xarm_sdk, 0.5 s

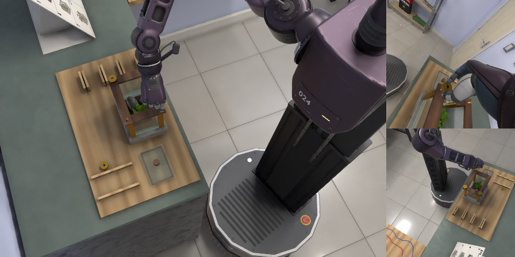R 303 -331 1052, -1 0 -100, 48 88 0, 11, tips 13 21 104, 13 53 106, 5 38 53, -9 36 47, -18 36 43. Base. Camera 592 127 2066, -28 -31 -91, -77 64 2
arm.set_servo_cartesian([302.6, -331.0, 1052.0, 180.0, -0.4, 151.1])
arm.set_gripper_position(121)
arm.move_thumb(12.8, 21.3, 104.4)
arm.move_index(13.4, 53.1, 105.5)
arm.move_middle(5.4, 37.7, 52.7)
arm.move_ring(-8.6, 35.8, 46.7)
arm.move_little(-18.4, 35.5, 42.9)
base.move(0.0, 0.0, 0.0)

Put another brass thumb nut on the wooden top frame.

arm.set_servo_cartesian([303.1, -330.1, 1048.0, 179.9, -0.4, 149.6])
arm.set_gripper_position(0)
arm.move_thumb(14.1, 30.4, 102.4)
arm.move_index(14.7, 43.3, 102.5)
arm.move_middle(5.4, 37.2, 53.0)
arm.move_ring(-8.9, 35.1, 47.1)
arm.move_little(-18.1, 35.6, 43.0)
base.move(-0.2, 0.1, 0.0)
